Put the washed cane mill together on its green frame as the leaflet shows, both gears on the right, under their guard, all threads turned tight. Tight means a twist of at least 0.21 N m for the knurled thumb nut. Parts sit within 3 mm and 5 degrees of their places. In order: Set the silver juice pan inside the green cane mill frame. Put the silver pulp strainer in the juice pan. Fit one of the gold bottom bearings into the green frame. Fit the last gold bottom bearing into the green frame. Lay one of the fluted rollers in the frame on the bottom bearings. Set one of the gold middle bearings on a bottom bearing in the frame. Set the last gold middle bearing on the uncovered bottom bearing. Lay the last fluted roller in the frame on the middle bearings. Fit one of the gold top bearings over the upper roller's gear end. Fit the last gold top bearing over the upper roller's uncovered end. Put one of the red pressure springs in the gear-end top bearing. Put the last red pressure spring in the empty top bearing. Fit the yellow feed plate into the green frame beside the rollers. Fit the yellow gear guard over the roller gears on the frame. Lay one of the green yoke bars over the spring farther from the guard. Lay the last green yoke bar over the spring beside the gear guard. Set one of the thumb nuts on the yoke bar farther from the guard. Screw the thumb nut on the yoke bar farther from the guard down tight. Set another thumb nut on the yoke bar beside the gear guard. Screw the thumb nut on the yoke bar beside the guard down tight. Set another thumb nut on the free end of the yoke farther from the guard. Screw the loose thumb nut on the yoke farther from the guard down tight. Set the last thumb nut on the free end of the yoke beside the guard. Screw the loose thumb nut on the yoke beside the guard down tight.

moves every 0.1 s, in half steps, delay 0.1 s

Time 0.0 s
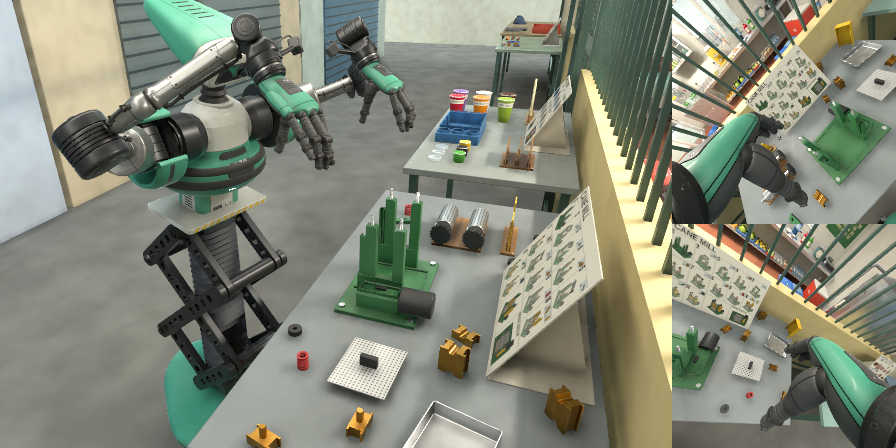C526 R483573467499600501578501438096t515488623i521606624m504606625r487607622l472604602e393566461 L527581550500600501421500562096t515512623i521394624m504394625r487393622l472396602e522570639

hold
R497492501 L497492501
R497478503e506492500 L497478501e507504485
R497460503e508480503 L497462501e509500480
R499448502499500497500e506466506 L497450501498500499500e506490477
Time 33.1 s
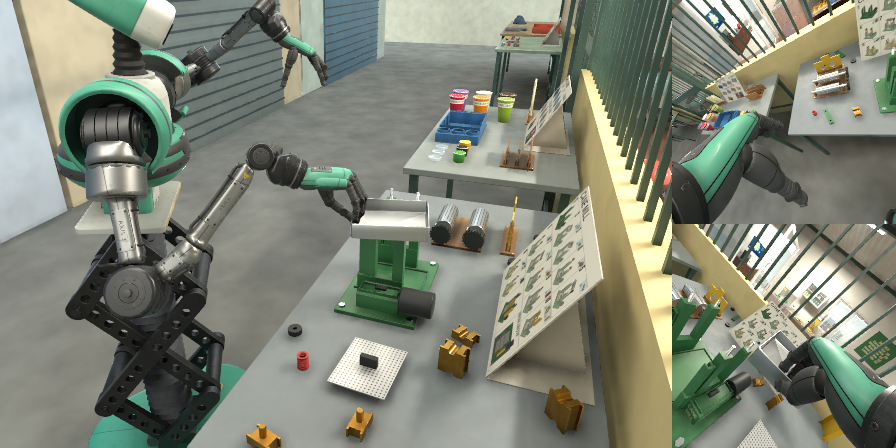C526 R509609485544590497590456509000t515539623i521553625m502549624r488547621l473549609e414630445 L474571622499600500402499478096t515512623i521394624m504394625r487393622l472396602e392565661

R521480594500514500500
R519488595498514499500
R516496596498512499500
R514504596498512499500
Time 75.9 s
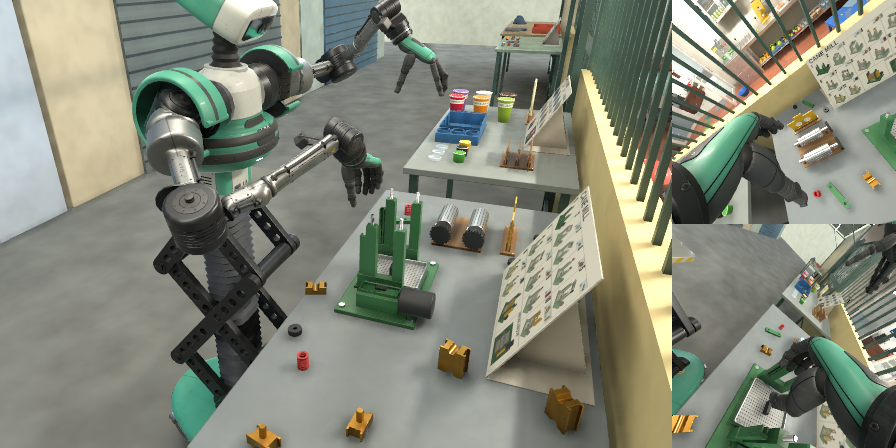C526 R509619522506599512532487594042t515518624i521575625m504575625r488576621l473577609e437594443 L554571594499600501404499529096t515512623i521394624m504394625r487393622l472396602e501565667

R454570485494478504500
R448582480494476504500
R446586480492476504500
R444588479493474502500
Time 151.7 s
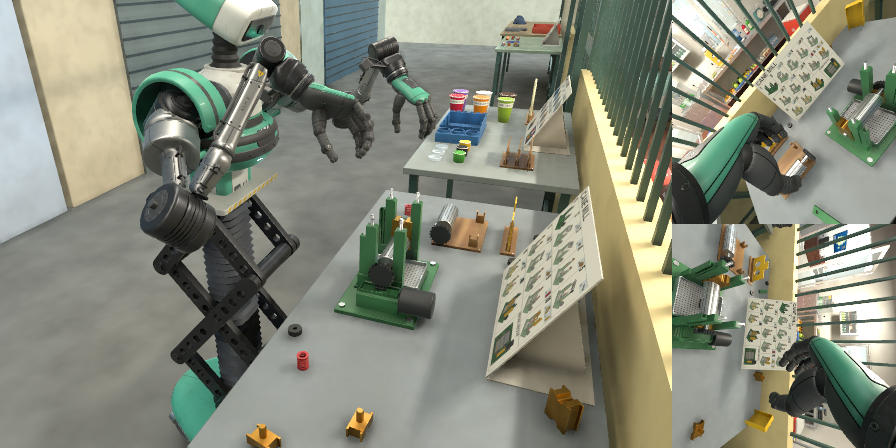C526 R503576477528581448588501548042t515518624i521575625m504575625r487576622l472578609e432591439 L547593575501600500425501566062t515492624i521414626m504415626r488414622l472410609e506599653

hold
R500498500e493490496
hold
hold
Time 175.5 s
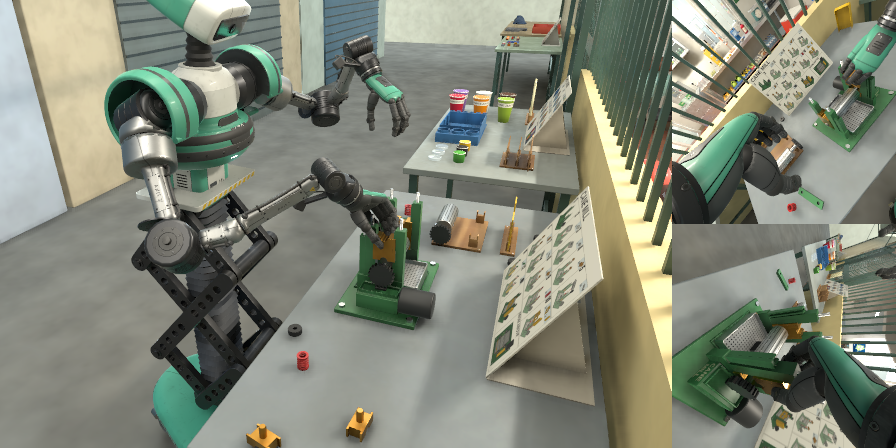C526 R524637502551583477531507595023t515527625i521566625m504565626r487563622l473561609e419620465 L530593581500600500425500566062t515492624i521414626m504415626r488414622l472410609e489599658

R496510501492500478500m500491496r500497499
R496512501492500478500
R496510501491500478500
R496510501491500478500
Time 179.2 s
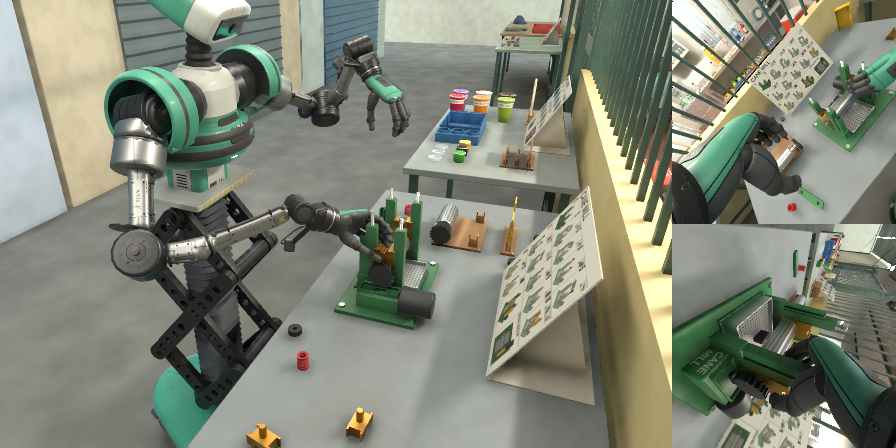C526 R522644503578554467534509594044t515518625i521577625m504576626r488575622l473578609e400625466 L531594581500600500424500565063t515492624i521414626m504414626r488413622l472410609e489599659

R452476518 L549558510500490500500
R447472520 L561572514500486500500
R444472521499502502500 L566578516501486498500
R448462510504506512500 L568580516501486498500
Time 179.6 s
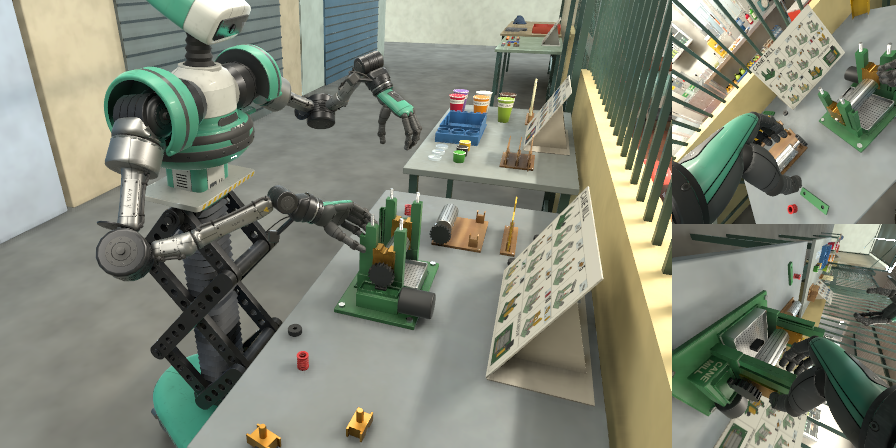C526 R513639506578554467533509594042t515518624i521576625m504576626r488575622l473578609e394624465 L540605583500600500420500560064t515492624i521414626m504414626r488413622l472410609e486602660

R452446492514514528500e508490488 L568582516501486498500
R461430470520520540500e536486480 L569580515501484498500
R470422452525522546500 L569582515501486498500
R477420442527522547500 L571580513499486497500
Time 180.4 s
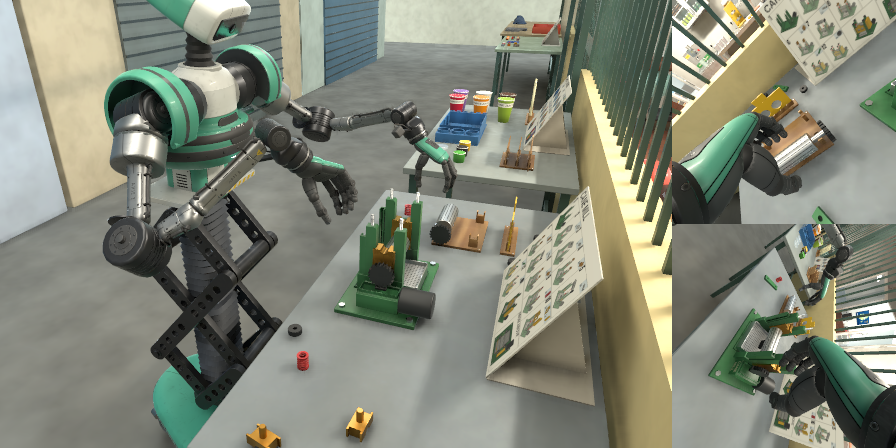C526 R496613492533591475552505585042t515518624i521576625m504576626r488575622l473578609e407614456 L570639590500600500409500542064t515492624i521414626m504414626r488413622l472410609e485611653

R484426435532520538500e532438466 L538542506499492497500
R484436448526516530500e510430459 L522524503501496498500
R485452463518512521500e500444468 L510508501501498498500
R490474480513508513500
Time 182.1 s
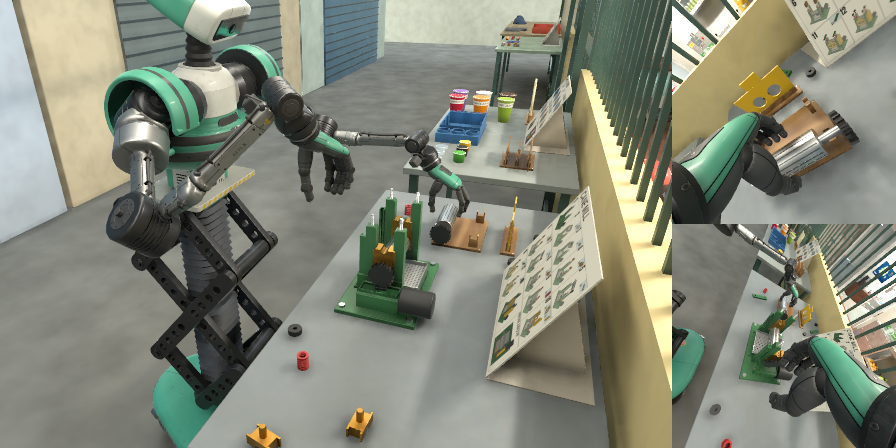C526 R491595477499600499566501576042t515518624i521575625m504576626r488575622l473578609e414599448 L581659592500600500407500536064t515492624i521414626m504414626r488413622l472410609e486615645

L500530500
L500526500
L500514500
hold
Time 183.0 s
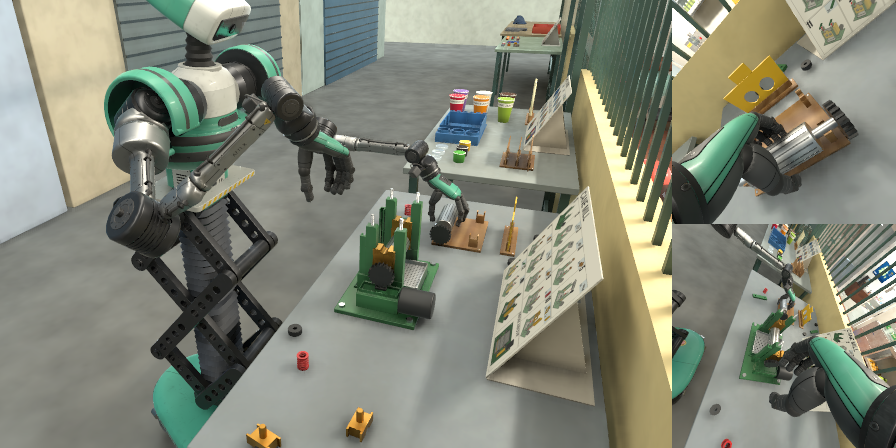C526 R491595477499600499566501576042t515518624i521575625m504576626r488575622l473578609e414599448 L581665592500600500407500537054t515488624i521419626m505419626r488418622l473416609e485617644

Lt500490500i499499500m500500499r500505500l500511500
Lt501497499i499503499m500502498r500501499l500505500
Lt502485497i499509498m500505498r500503499l500500499
Lt502474493i500517497m500510498l500501500
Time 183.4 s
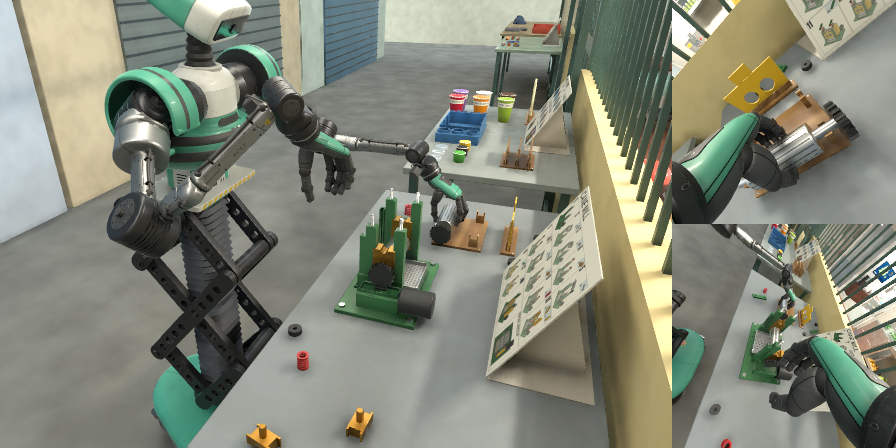C526 R491595477499600499566501575042t515518624i521575625m504576626r488575622l473578609e414599448 L581665591500600500407500537046t515482625i521422626m504421625r488421622l473424609e485617644

Lt502471492i500518497m500511498r500505499l500502500
Lt502471492i500519497m500512498l500503500
Lt502471492
Li499519496
hold
L497496501
L497486501
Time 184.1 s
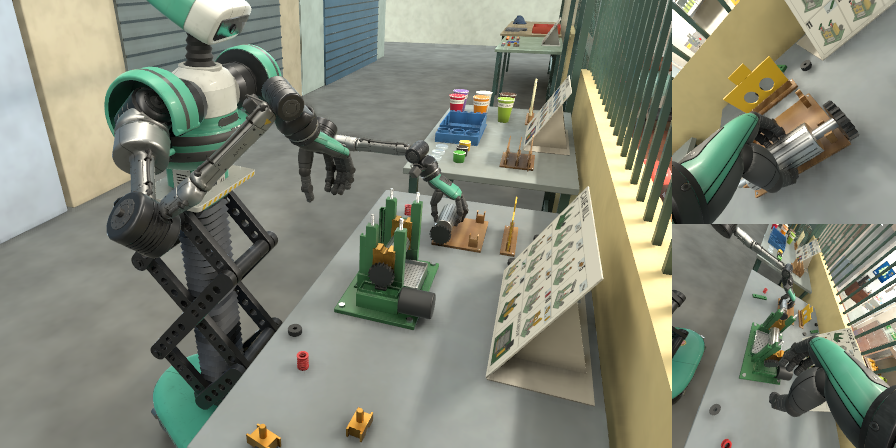C526 R491595477499600499566501575042t515518624i521575625m504576626r488575622l473578609e414599448 L581665591500600500407500537043t515481624i521423626m504423626r488422622l473424609e485617644

L497474501
L499462502
L500450500
L499446496
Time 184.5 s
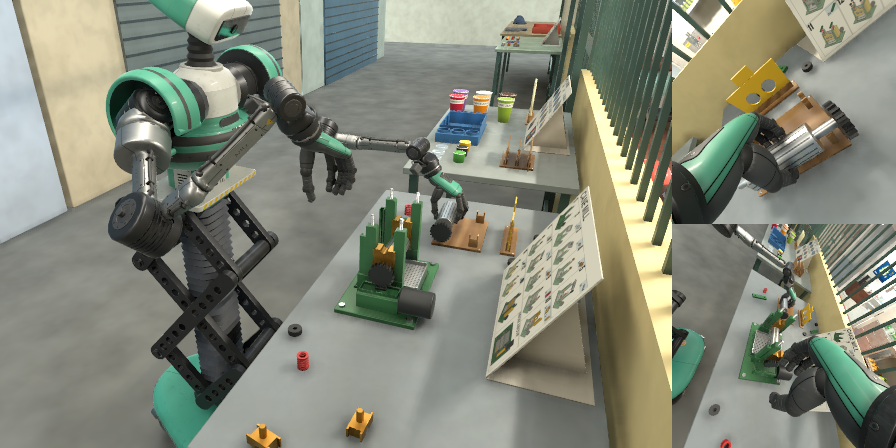C526 R491595477499600499566502576042t515518624i521575625m504576626r488575622l473578609e414599448 L581660592500600500407500537043t516481624i521423626m504423626r487423621l473426609e486616645

L503440486
L508430471t500469491l500502500
L511418455
L508412446
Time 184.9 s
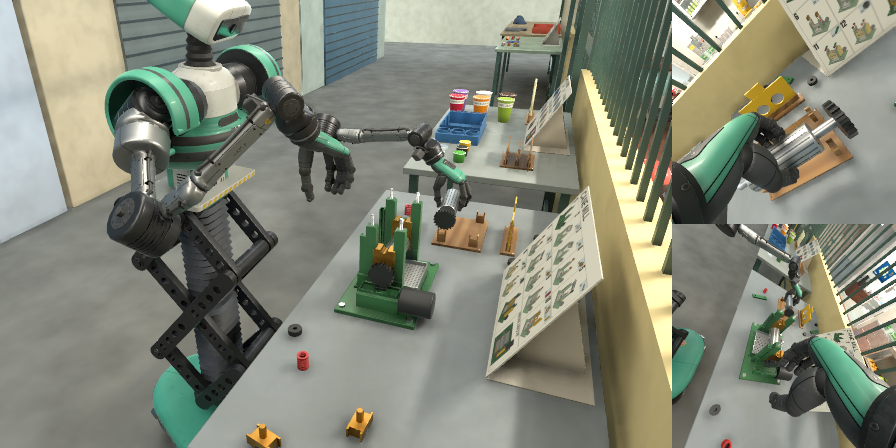C526 R491595477499600499566502576042t515518624i521575625m504576626r488575622l473578609e414599448 L582650588500600500407500537043t516481624i521423626m504423626r487423621l472426609e488614643

R496498499 L504408442
L499406441
L495408439
L489412437
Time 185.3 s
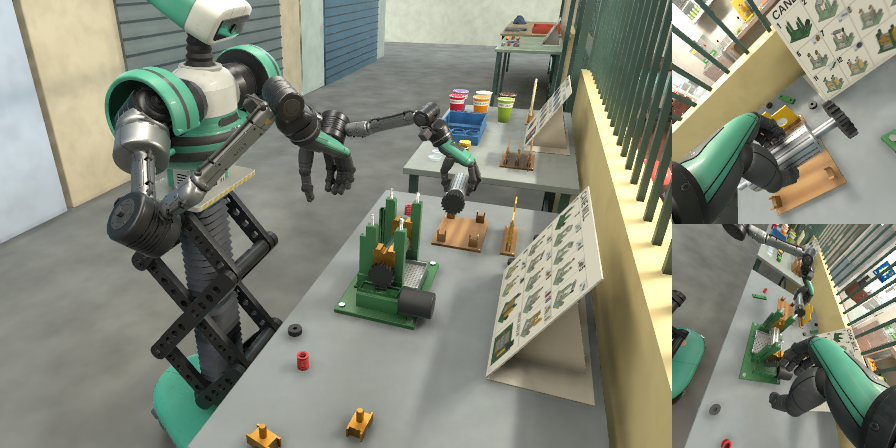C526 R491595477499600499566502576042t515518624i521575625m504576626r488575622l473578609e414599448 L583630574500600500407500536043t516481625i520423626m504423626r487423621l472426609e497608633

L484416435
L478418434
L472420434t499469491i500518496
L462426430
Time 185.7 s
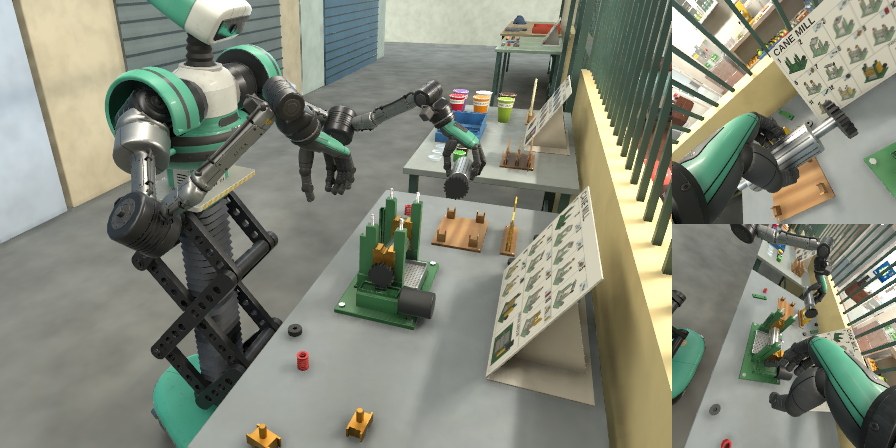C526 R491595477499600499566502576042t515518624i521575625m504576626r488575622l473578609e414599448 L579614560500600500407500537043t516481625i521423626m504423626r487423621l472426609e502603623

L456430430
L448440430
L441448432
L432458433e502490463
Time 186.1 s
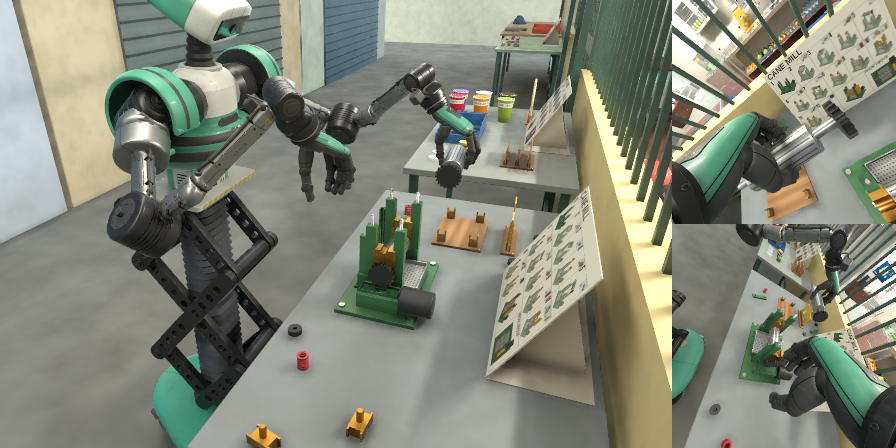C526 R491595477499600499566502576042t515518624i521575625m504576626r488575622l473578609e414599448 L569602545500600500407500536043t515481625i521423626m504423626r487423621l472426609e505599613

L425468435e501494466
L422480438
L418492441
L415504444t498469490
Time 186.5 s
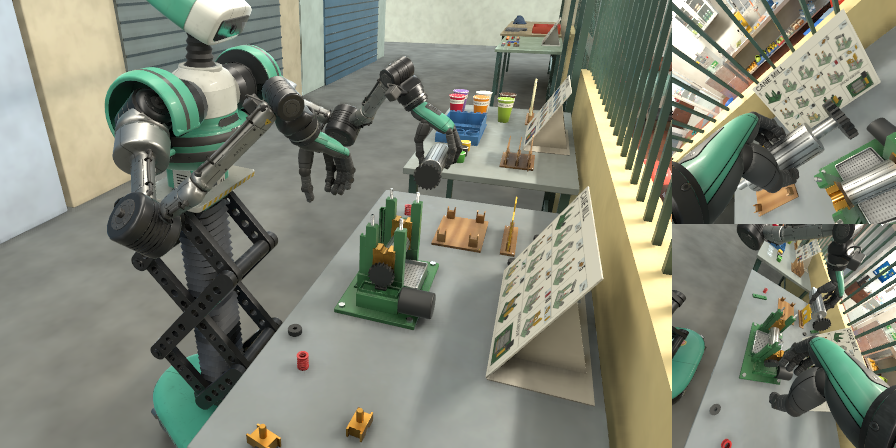C526 R491595477499600499566502576042t515518624i521575625m504576626r488575622l473578609e415599448 L553599531500600500407500536043t515481625i521423626m504423626r487423621l472426609e504599606

L416516449e490512480
L422532455e492510493
L432544465e489518496
L453542476e486524497
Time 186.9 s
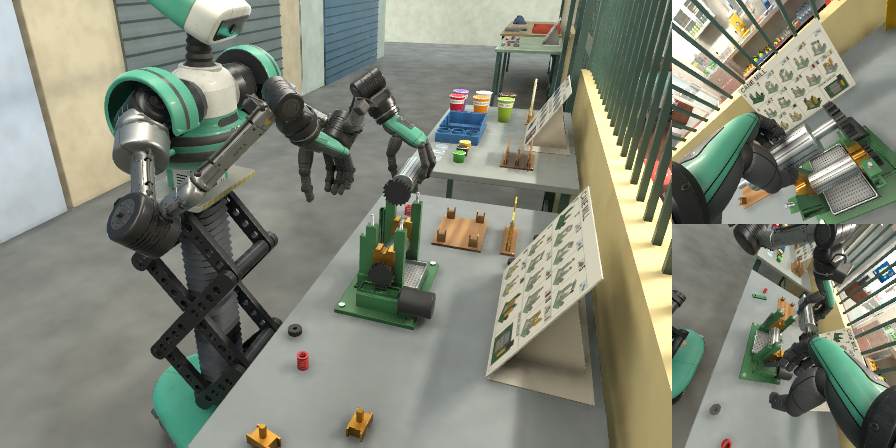C526 R491595477499600499566501576042t515518624i521575625m504576626r488575622l473578609e415599448 L538606522501600500407501536043t514482624i521424625m504423626r487423621l472426609e502601603

L473532487e489520501
L489516494
hold
L497494501
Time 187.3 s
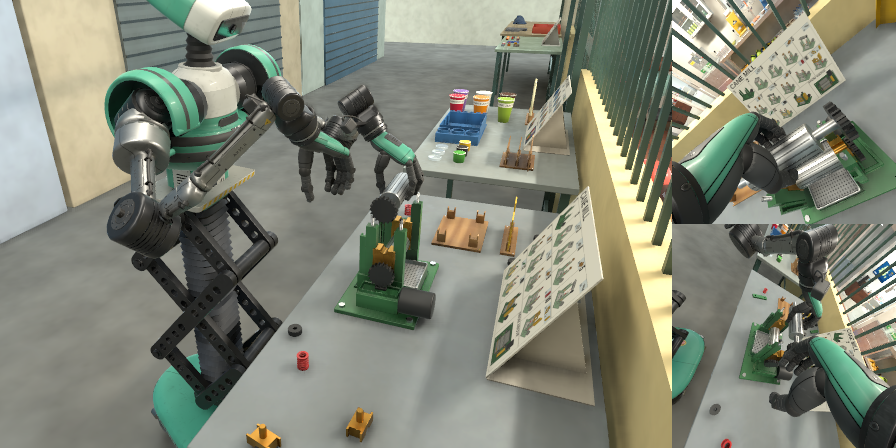C526 R491595477499600499566501576042t515518624i521575625m504576626r488575622l473578609e414599448 L533613519500600500407500536043t514482624i521424625m504424626r487423621l472426609e500605602

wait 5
Lt500469491m501510497l499502500
L497490501
hold
hold
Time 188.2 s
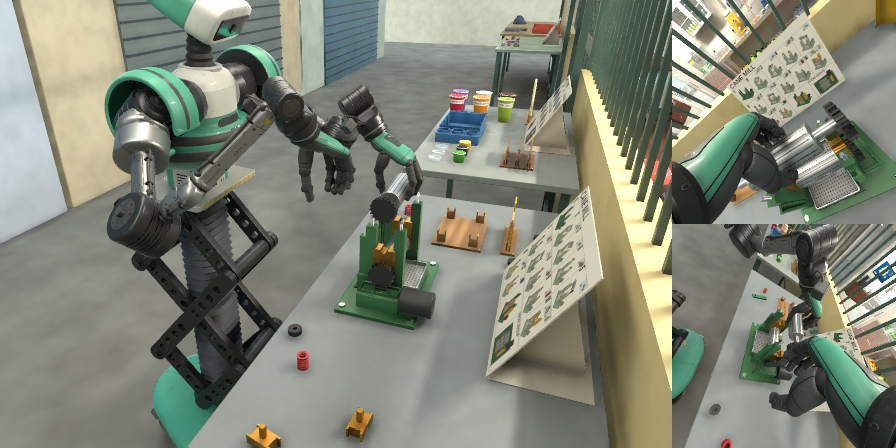C526 R491595477499600499566501576042t515518624i521575625m504576626r488575622l473578609e414599448 L533613519500600500407500536043t514482624i521424625m504424626r487423621l472426609e500605602

hold
L498508499501500498500
L498526499501498498500
L497542501503496499500
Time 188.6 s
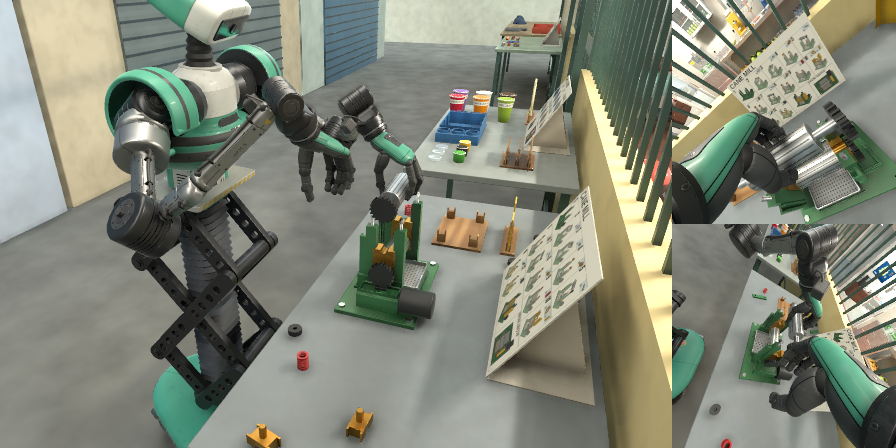C526 R491595477499600499566501576042t515518624i521575625m504576626r488575622l473578609e414599448 L533614519501600500407500536043t514482624i521424625m504424626r487423621l472426609e500606602

L499550502
L498556499
L498558499
L497550501
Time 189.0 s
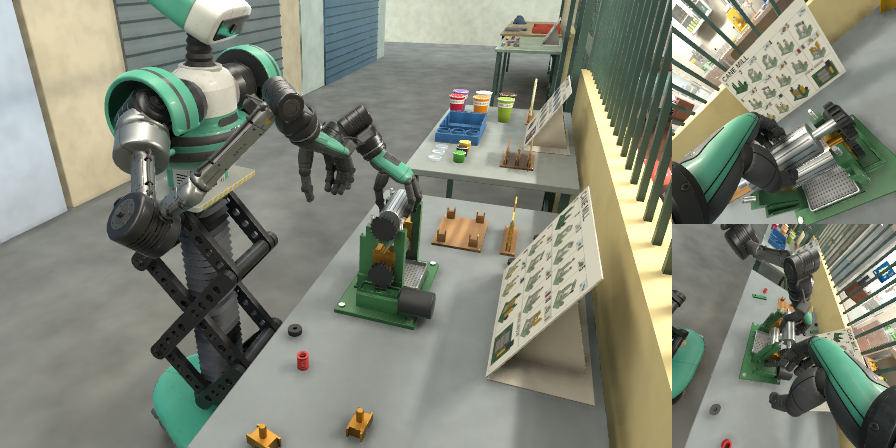C526 R491595477499600499566501576042t515518624i521575625m504576626r488575622l473578609e414599448 L533625519501600502406500535043t514482624i521424625m504424626r487423621l472426609e497611605

L499536502
L497526501
L497520501
L498516499
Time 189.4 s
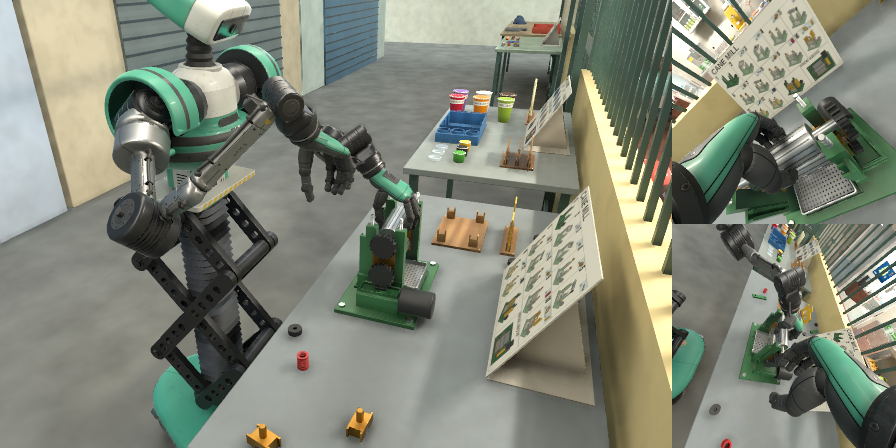C526 R491595477499600499566501576042t515518624i521575625m504576626r488575622l473578609e414599448 L533636519501600502406500535043t514482624i521424625m504424626r487423621l472426609e494614607

L498512499
L497504501
Le503496505
Lt501469491l501503500
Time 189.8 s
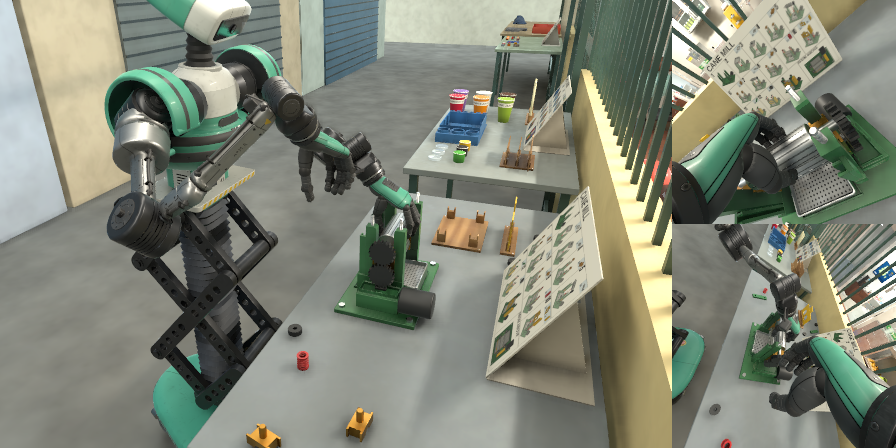C526 R491595477499600499566501576042t515518624i521575625m504576626r488575622l473578609e414599448 L533639519501600502406501535043t513482624i521424625m504423626r487422621l472425609e493616607

hold
hold
L497492501
hold
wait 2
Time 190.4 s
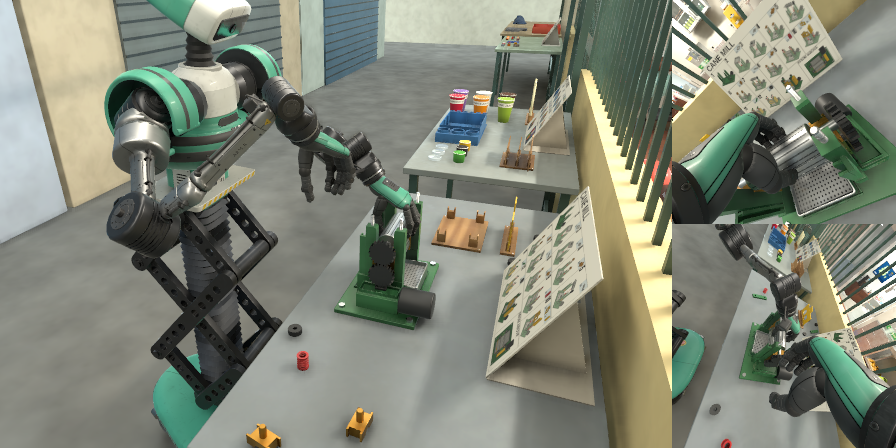C526 R491595477499600499566501576042t515518624i521575625m504576626r488575622l473578609e414599448 L533639519501600502406500535043t514482624i521424625m504423626r488422621l472426609e494615608

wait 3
Lt502469491
Lt502470492i500516497r500503500l500502500
L497500501t501485497i500508499m500505499r500502500l500501500
Lt499500500i499500500m500500501r500500499l500499500
L497500501t500501500i500499500m500499500r500499500
Lt500502500i500499500m500498500r500498500l500498500
Lt500502500i500498500m500498499r500498500l500498500
L497500501502500501500t500503500i500497500m500497500r500497500l500497500
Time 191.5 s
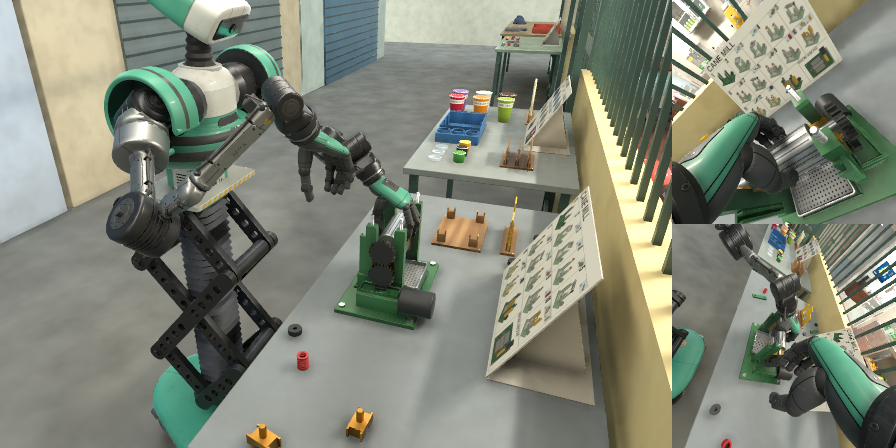C526 R491595477499600499566501576042t515518624i521575625m504576626r488575622l473578609e414599448 L533639519501600501406501535048t514484624i521422626m504421626r487421621l472424609e494615608

Lt500508500i500491500m500492500r500492500l500490500
Lt501507500m500493500l501492501
Li500496500m500496499r500496500
Li500501500m500500499r500501500l500498500
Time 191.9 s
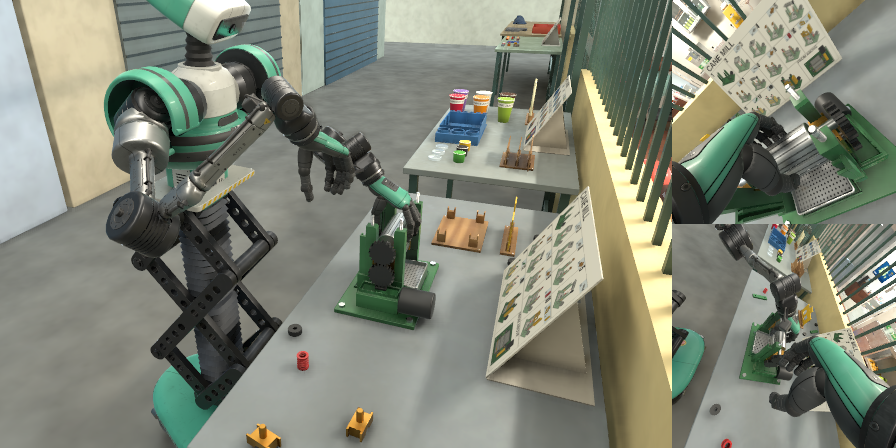C526 R491595477499600499566501576042t515518624i521575625m504576626r488575622l473578609e414599448 L533639519501600502406500535063t514491624i521413626m504414626r487413621l473414609e494615607

Lt501500500
L500498500r500501500
Ll500499500
Rt500496501i499505502m500495497r500499499
Rt500487502i497515502m500479485r500484492l501492499
Rt500477500i495523500m501472469r501467473l505472489
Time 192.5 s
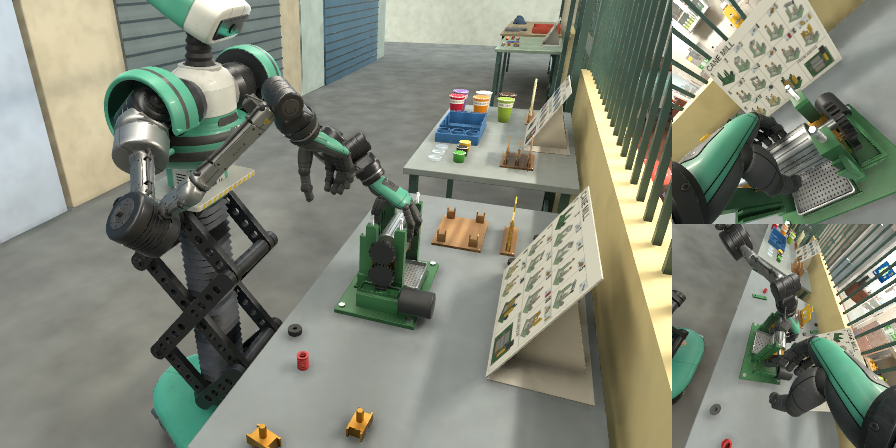C526 R491595477499600499566501576043t515517625i521577626m504574625r488575622l473578609e414599448 L533639519501600502406500535062t515492624i521415626m504414625r487414621l473412609e494615607

Rt500476498i495521498m502476456r502468454l506463471
Rt501482497i497515496m502488469r502482458l504473457
Rm501499484r500496476l501489463
Rm500500493r500500492
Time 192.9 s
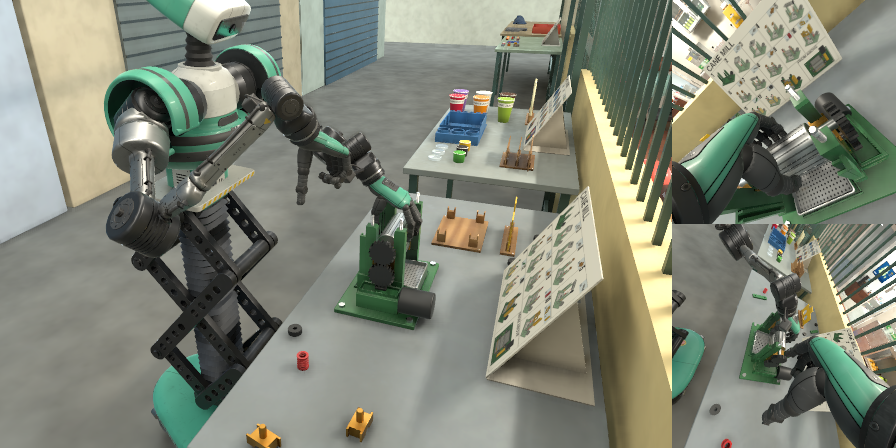C526 R491595477499600499566501575066t515491624i516601625m506544581r490539577l478540580e414599448 L533639519501600502406500535062t515492624i521415626m504414625r487414621l473412609e494615607

Rr500500498
R499502497t500503501i500497501r501501496l501500498 L500496500
R495512484t500508501i500492500 L500480500
R488526466499500497500t500511501i500490500 L500460500
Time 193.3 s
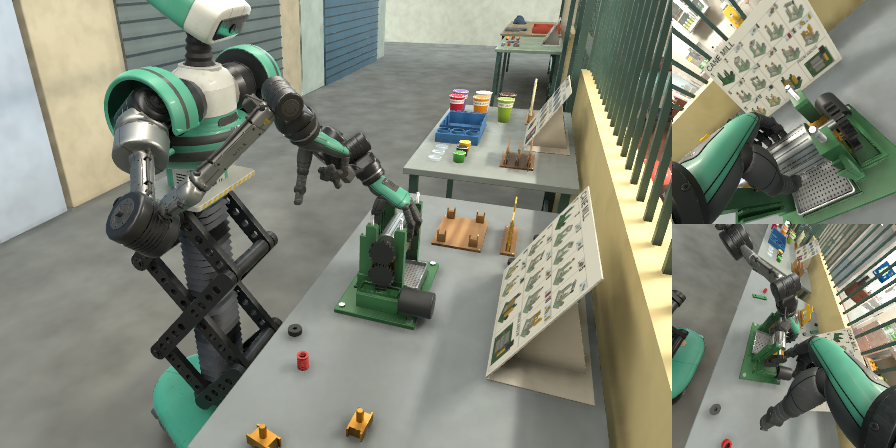C526 R491595476499600499566501576067t515489624i515600626m506544574r490540568l479539560e413599448 L533639519501600502406500535062t515492624i521415626m504414625r487414621l473412609e494614607

R480542445497498495500t500512500i500491499 L500444500
R475554430496498494500t499511500i499490500 L500436500
R473562422494498494500t499512500i499488500 L498432499
R473564417494498494500t500513500i500488500 L499430502
